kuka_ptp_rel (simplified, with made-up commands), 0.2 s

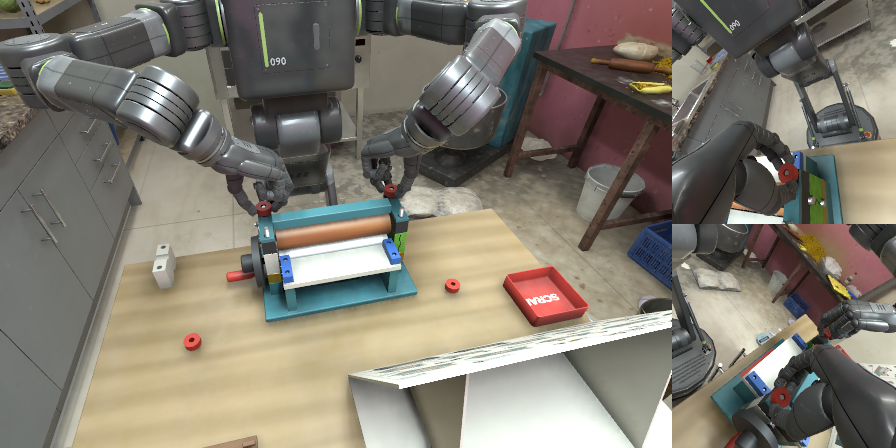R joints 89 40 -87 85 122 -75 -65, 460 -125 1058, 0 0 -100, -29 96 0, 18, tips 16 31 123, 24 64 125, 6 65 124, -10 40 63, -21 39 57. L joints 95 20 -97 63 130 -101 -110, 465 98 1058, 0 1 -100, 90 44 1, 17, tips 15 -31 124, 24 -63 125, 6 -64 124, -10 -40 64, -21 -39 57. Torso joints 365. Base. Camera 966 -115 1429, -75 17 -64, 23 97 -1

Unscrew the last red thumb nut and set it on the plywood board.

R: PTP_REL {A1 0.53, A2 -7.22, A3 -0.50, A4 -9.95, A5 2.90, A6 -14.04, A7 -20.11}
R: GRIP(2.8)
R: SET_thumb({thumb_x -0.2, thumb_y 1.0, thumb_z -0.4})
R: SET_index({index_x 0.0, index_y -1.5, index_z -0.1})
R: SET_middle({middle_x 0.0, middle_y -1.2, middle_z -0.2})
R: SET_ring({ring_x 0.0, ring_y 0.0, ring_z -1.1})
R: SET_little({little_x 0.0, little_y 1.0, little_z -1.8})
L: PTP_REL {A1 0.90, A2 7.44, A3 -0.49, A4 9.20, A5 1.59, A6 13.98, A7 18.62}
L: GRIP(2.4)
L: SET_thumb({thumb_x -0.1, thumb_y -1.0, thumb_z -0.6})
L: SET_index({index_x -0.4, index_y 1.2, index_z -0.4})
L: SET_ring({ring_x 0.1, ring_y 0.2, ring_z -2.7})
L: SET_little({little_x 0.4, little_y -0.4, little_z -1.6})
SET_torso({t1 -1.0})
